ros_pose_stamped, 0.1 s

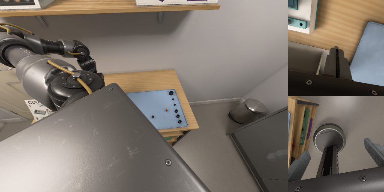R 408 -206 413, 0 0 -100, 0 -100 0, 110. L 148 643 184, 0 0 -100, 85 -52 0, 4. Base. Head 52 54. Camera 95 58 757, 37 46 -81, 78 -62 0
right_pose: {position: {x: 0.4080, y: -0.2063, z: 0.4132}, orientation: {x: 1.000, y: -0.001, z: 0.000, w: 0.000}}
right_gripper: {position: 0.1100}
left_pose: {position: {x: 0.1481, y: 0.6431, z: 0.1836}, orientation: {x: 0.873, y: 0.488, z: -0.001, w: 0.001}}
left_gripper: {position: 0.0036}
base: {forward: 0.0000, left: 0.0000, turn_left: 0.000}
head: {pan: 0.899, tilt: 0.940}

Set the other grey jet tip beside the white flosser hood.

right_pose: {position: {x: 0.4086, y: -0.2065, z: 0.4124}, orientation: {x: 1.000, y: -0.001, z: 0.000, w: 0.000}}
left_pose: {position: {x: 0.1087, y: 0.6796, z: 0.2117}, orientation: {x: 0.873, y: 0.489, z: -0.003, w: 0.000}}
left_gripper: {position: 0.0000}
base: {forward: 0.0002, left: 0.0000, turn_left: 0.000}
head: {pan: 0.898, tilt: 0.940}
